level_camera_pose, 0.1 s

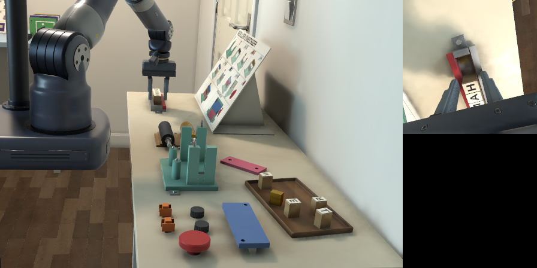R -118 450 1722, 0 100 -1, -99 0 -15, 40. Base. Camera 490, 2 32 95, 100 -7 0
R470612680500600499401500485040 B500500500

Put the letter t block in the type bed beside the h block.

R472606678500600500401500485040
